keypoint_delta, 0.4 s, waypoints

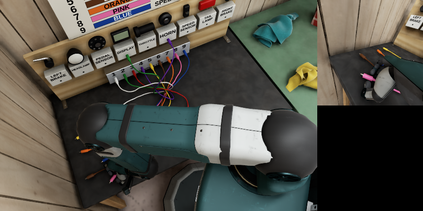R -223 994 166, -27 91 -32, -76 0 65, 13, tips 17 27 106, 17 66 108, 7 43 74. Base. Camera 990, -4 90 44, 100 4 0

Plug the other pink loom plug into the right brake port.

R500501499493500507507500496t500505500i501491500m500500499 B501500500
